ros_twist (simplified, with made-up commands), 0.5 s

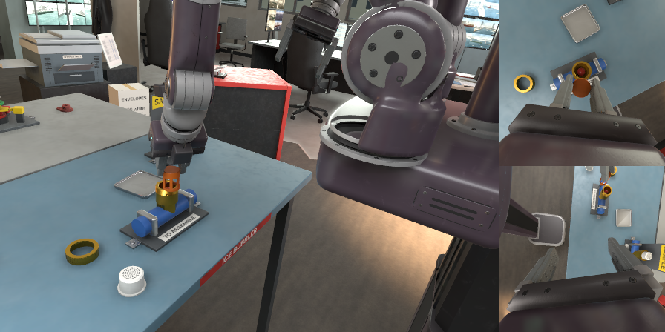R 321 -171 366, 9 46 -88, 94 25 23, 94. L 432 145 167, 42 -29 -86, -56 -83 0, 34. Base. Camera 1 617 490, 42 -79 -44, -85 -51 11

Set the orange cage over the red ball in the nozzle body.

right_twist: {linear: {x: 0.000, y: -0.001, z: 0.000}, angular: {x: 0.00, y: 0.00, z: 0.00}}
right_gripper: {position: 0.094}
left_twist: {linear: {x: 0.059, y: -0.041, z: -0.022}, angular: {x: 0.00, y: 0.00, z: 0.00}}
left_gripper: {position: 0.030}
cmd_vel: {linear: {x: 0.000, y: 0.000}, angular: {z: 0.000}}
